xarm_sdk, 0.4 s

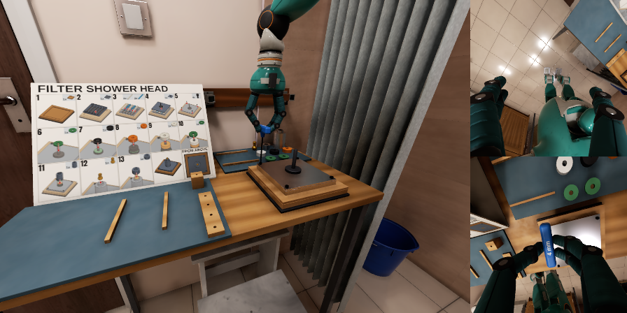R 391 -486 152, 2 2 -100, -70 -71 -3, 10, tips 0 -14 145, 12 13 146, -12 15 146. L 342 184 389, 0 -7 -100, 4 -100 7, 126, tips 0 75 145, 12 -74 147, -12 -74 147. Base. Head -52 22. Camera 165 -73 251, 58 -73 -37, -78 -62 0
right.set_servo_cartesian([391.4, -485.9, 152.5, -178.3, 0.3, -44.7])
right.set_gripper_position(70)
right.move_thumb(0.0, -13.7, 145.1)
right.move_index(11.5, 12.7, 146.4)
right.move_middle(-11.5, 14.8, 146.0)
left.set_servo_cartesian([341.5, 184.3, 388.8, 175.9, 0.3, 2.5])
left.set_gripper_position(850)
left.move_thumb(0.0, 75.1, 145.4)
left.move_index(11.5, -74.0, 146.6)
left.move_middle(-11.5, -74.0, 146.6)
base.move(0.0, 0.0, 0.0)
head.move(-51.6, 21.9)

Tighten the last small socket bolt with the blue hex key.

right.set_servo_cartesian([391.3, -485.7, 154.8, -178.2, 0.3, -47.5])
right.set_gripper_position(0)
right.move_thumb(0.0, 5.7, 136.1)
right.move_index(11.5, 1.4, 142.2)
right.move_middle(-11.5, -5.0, 137.3)
left.set_servo_cartesian([341.6, 183.9, 389.1, 175.8, 0.3, 2.5])
base.move(0.1, 0.0, 0.0)
